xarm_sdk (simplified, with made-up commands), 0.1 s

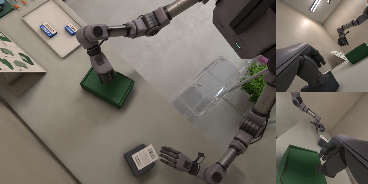R 616 -166 1012, 0 31 -95, -1 95 31, 21, tips 15 29 124, 22 64 125, 5 65 126, -12 65 122, -32 66 109. L 564 280 944, 45 -72 -53, -28 45 -85, 28, tips 15 -26 125, 22 -68 125, 5 -68 125, -13 -68 121, -33 -69 110. Base. Camera 802 158 1961, -27 -18 -95, -83 54 13
right.set_servo_cartesian([616.3, -166.2, 1011.7, 162.1, 0.0, -179.4])
right.set_gripper_position(187)
right.move_thumb(15.0, 28.5, 124.5)
right.move_index(22.0, 64.4, 125.3)
right.move_middle(5.0, 64.8, 125.7)
right.move_ring(-12.4, 65.2, 121.7)
right.move_little(-32.1, 66.1, 109.2)
left.set_servo_cartesian([564.2, 279.9, 943.7, -121.8, -0.3, -148.2])
left.set_gripper_position(244)
left.move_thumb(15.3, -25.5, 124.6)
left.move_index(22.4, -68.1, 125.2)
left.move_middle(5.0, -68.0, 125.0)
left.move_ring(-12.7, -68.0, 121.3)
left.move_little(-32.7, -69.2, 109.7)
base.move(0.0, 0.0, 0.0)

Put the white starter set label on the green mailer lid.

right.set_servo_cartesian([616.8, -166.2, 1012.0, 162.1, 0.0, -179.4])
right.move_thumb(15.1, 28.5, 124.4)
right.move_index(21.9, 64.8, 126.0)
right.move_middle(5.0, 65.0, 126.0)
right.move_ring(-12.7, 65.1, 121.7)
right.move_little(-32.2, 65.9, 109.3)
left.set_servo_cartesian([578.8, 268.1, 928.8, -118.4, -0.1, -149.2])
left.set_gripper_position(240)
left.move_thumb(15.4, -25.5, 124.6)
left.move_index(22.3, -68.0, 124.8)
left.move_middle(5.0, -67.3, 125.4)
left.move_ring(-13.0, -67.7, 121.4)
left.move_little(-32.4, -69.7, 109.7)
base.move(0.0, -0.1, 0.0)
